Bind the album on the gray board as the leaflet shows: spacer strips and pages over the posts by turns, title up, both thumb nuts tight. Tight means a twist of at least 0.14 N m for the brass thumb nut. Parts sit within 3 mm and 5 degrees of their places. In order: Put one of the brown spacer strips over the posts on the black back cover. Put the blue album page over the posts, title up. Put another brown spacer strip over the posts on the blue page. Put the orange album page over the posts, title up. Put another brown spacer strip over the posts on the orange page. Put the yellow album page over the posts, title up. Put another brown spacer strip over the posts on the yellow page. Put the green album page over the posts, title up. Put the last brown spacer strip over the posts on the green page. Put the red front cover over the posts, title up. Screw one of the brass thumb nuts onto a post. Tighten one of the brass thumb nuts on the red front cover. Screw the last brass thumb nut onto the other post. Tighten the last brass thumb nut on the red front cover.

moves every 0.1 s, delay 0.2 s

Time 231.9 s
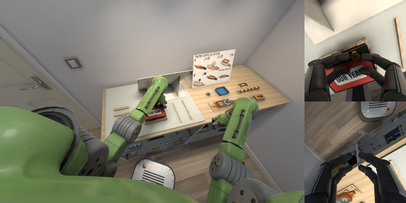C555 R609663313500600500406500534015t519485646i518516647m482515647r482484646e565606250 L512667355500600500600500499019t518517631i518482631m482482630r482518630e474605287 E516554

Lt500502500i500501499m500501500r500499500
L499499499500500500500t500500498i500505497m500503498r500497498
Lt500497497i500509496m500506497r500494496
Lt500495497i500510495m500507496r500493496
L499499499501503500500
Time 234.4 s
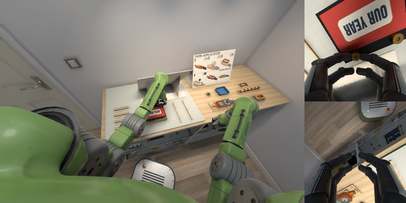C555 R609663313500600500406500534015t519485646i518516647m482515647r482484646e565605249 L514667363500600500409500542014t518516631i518486631m482491629r482510629e478618296 E516554

L504499492500559499500i500503499
Re501499501 L503500492500559500500e501512497
L501500491500559500500
L499500491500559500500i500504498
L497500490500559500500r500499500
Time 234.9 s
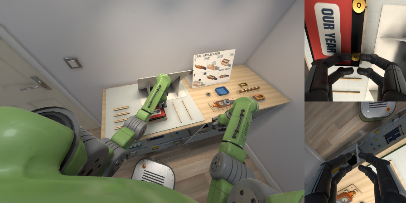C555 R609663313500600500406500534015t519485646i518516647m482515647r482484646e565605249 L516667359500600500495500600015t518516631i518485631m482489629r482512629e478623295 E516554

L495500491500559500500i500505498
L494500493500559500500i500505498m500501499r500499499
L493500494500555500500i500504498
L495499496500535500500t500499500i500502500m500501500r500501500
L498499499500514500500t500501500i500499500m500499501
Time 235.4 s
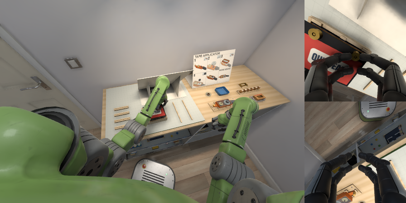C555 R609663313500600500406500534015t519485646i518516647m482515647r482484646e565605250 L514667355500600500584500554014t518516630i518485631m482490629r482511629e477628292 E516554

Lt500502500m500498501r500502501
Lt500503500i500498500m500497501r500503501
Lt500503500i500498499m500496500r500504500
Lt500505500i500494499m500492500r500507500
Lt500503500m500492501r500507501
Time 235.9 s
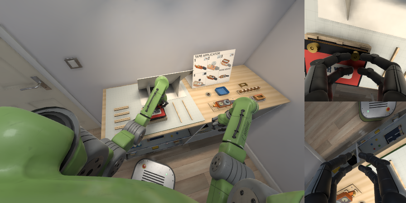C555 R609663313500600500406500534015t519485646i518516647m482515647r482484646e565605249 L513667355500600500590500543020t518519631i518482631m482487630r482514630e477628291 E516554

Li500497500
Lm500496501
Lm500498500
Lr500501500
hold
hold
